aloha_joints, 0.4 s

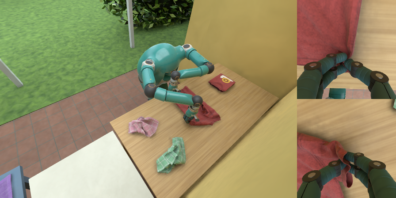R joints 122 65 -86 85 -79 86 -28, 595 -212 851, 1 0 -100, -29 -96 0, 0, tips 0 -7 145, 12 3 147, -12 3 146. L joints 126 17 -74 103 -86 90 22, 322 -139 835, 0 -1 -100, -1 -100 1, 0, tips 0 5 145, 12 -7 147, -12 -5 146. Torso joints 337. Base. Camera 853 -808 1763, -51 40 -76, 60 80 2
[2.201, 0.302, -1.292, 1.792, -1.496, 1.569, 0.382, 0.00, 0.000, 0.005, 0.145, 0.012, -0.007, 0.147, -0.012, -0.005, 0.146, 2.131, 1.137, -1.493, 1.477, -1.371, 1.495, -0.480, 0.00, 0.000, -0.007, 0.145, 0.012, 0.003, 0.147, -0.012, 0.003, 0.146, 0.337, 0.000, 0.000, 0.000]

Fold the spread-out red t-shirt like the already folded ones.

[2.200, 0.362, -1.257, 1.857, -1.484, 1.565, 0.392, 0.00, 0.000, -0.025, 0.124, 0.012, 0.019, 0.133, -0.012, 0.017, 0.133, 2.186, 1.095, -1.465, 1.434, -1.340, 1.565, -0.502, 0.00, 0.000, 0.023, 0.125, 0.012, -0.021, 0.132, -0.012, -0.020, 0.133, 0.337, 0.000, 0.000, 0.000]
